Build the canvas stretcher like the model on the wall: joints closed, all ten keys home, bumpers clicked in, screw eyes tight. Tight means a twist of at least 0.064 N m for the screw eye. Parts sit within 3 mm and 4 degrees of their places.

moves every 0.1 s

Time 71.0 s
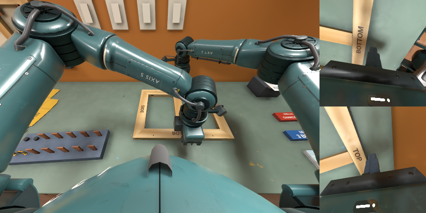C547 R525592383501597522502478597000e571527314 L520591297499600500499500400000e452514312 E500547

R497500504
R500500501
hold
hold
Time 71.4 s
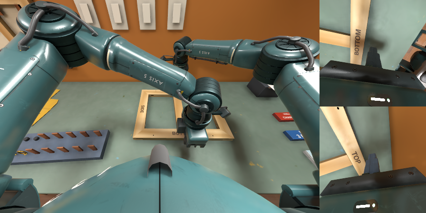C547 R523592385500597524501476597000e570527314 L522591296500600500499500400000e453514311 E500547

R501509499500499500500 L500510502502500500500
R500518498 L499519505504500501500
R500524496499499499500 L499525507505500502500
R500522495 L499524508505500501500
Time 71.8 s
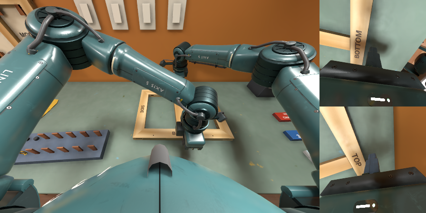C547 R523598384500597524500476597000e570530314 L522597298498600505499505400000e455516312 E500547

R500514494 L500516508503500501500
R500505493 L500506508e501499500
R500500492 L500500509
R500500492 L500499508
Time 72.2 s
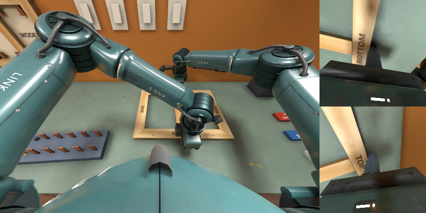C547 R523602381501597523500477597000e572531314 L522602301497600507499507400000e457517312 E500547

R500500495 L500500506
hold
hold
hold
hold
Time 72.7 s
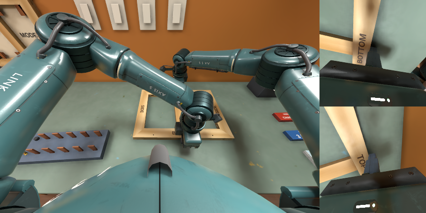C547 R523601381501597524500476597000e573530314 L522602302497600506499506400000e457517312 E500547

L500500499
L500499494
L500489493
R500500499 L497478496501499500500
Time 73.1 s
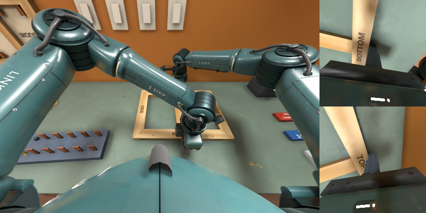C547 R523601380501597524500476597000e573530314 L522600300497600507499507400000e457516311 E500547

R500500505 L485473502500496500500
R500498509 L470476505500493500500
R500487508 L455481509499490500500
R498476501500502499500 L445486510499487500500
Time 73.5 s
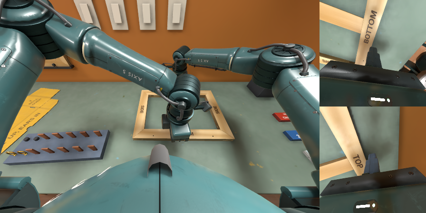C547 R523598382501597523500477597000e571530314 L508589302497600507511507401000e444510311 E500547

R492473486499508495500e491478499 L439488510499486500500
R485479469497515491534e482475499 L437488510499486500500e434490483
R480486454494523487500 L436488511499485500500e433493477
R476491444492528485500 L436488511499485500500e434498471
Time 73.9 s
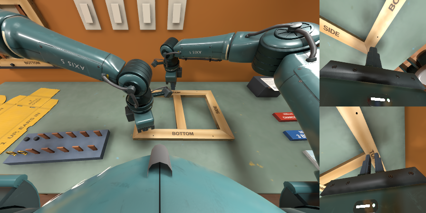C547 R518590371516597517517480597012e565521314 L485585305497600505529506404000e416506304 E500547

R472492439489531484500 L436488512499485500500e436502466
R471492437487532484500 L436488512499485500500e439506460
R470492435486533486500 L437487512499485500500
R468492434485533488500 L436487511499486501500
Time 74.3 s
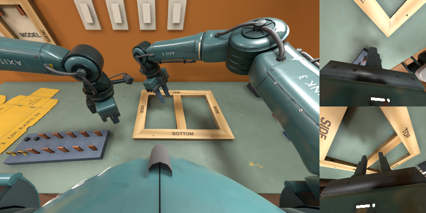C547 R505587342540590484559488580034e548519313 L455579310498600503551503414000e390509288 E500547

R467491434483533490500 L436487511499486501500
R465491434482533491500 L436488512500485500500
R464491434481533493500 L436488512500485500500e470520455
R464490435481533495500 L435487512499485500500e477519459
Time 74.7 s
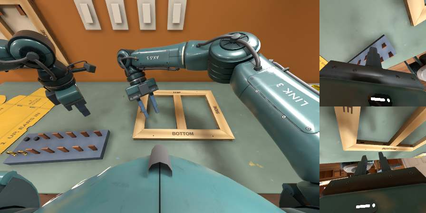C547 R490582314534576445588495546034e538525313 L429574314499600501568502427000e374517268 E500547

R466491440482532498500 L436487512499485500500e483520466
R468492448484529499500 L437488512499485500500e487518471
R474493459486523500500 L441488511500487501500
R480494470490517501500 L446489509500488501500
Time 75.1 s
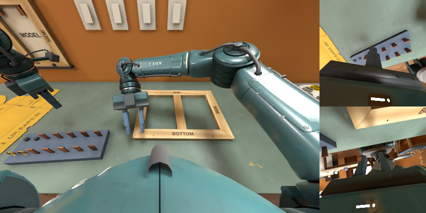C547 R479579294511561422599498512034e542529314 L405569318500600501581500442000e368525255 E500547

R488497484494510502500 L455491508500490501500
L463493507499491500500
L478496505
hold
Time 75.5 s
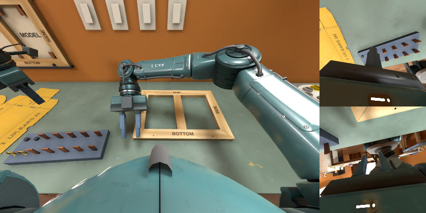C547 R476578292505559419600500506034e544531314 L392567320501600499587499450000e367528252 E500547

hold
hold
L500500500
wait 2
B500501500
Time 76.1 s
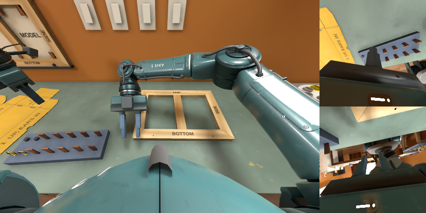C547 R476578292505559419600500506034e544531314 L392567320500600499587499450000e367528252 E500547

B500503500
B500507500
B499511500
B499515500
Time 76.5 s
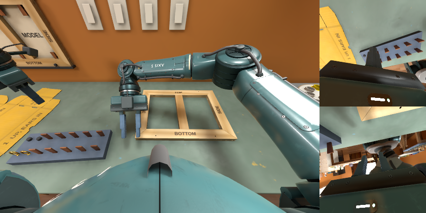C547 R476578292505559419600500506034e545531314 L392567320500600499587500450000e367528252 E500547

B498519500
B498522500
B498525500
B499528500
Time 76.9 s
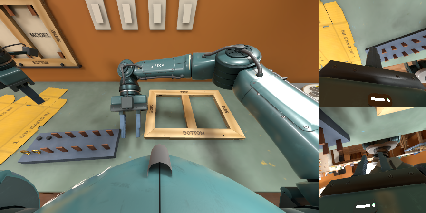C547 R476578292505559419600500506034e546531315 L392567320500600499587500450000e368528253 E500547

B498531499
B498533499
B497535500
B497537500
